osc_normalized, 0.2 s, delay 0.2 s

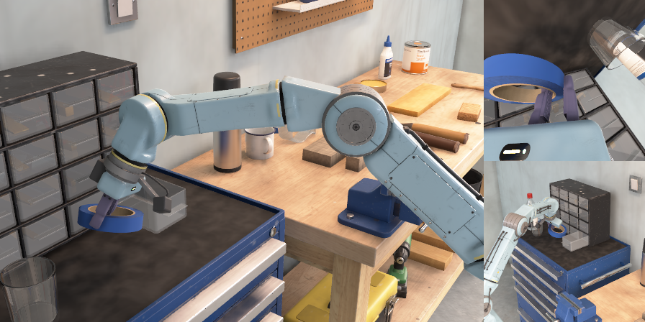R 680 346 109, 25 45 -86, -41 85 33, 18. Base. Camera -22 890 606, 54 -73 -41, -80 -60 0

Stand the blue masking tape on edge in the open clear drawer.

[0.024, -0.103, 0.148, 0.196, 0.054, -0.053, 1.00, 0.000, 0.000, 0.000]
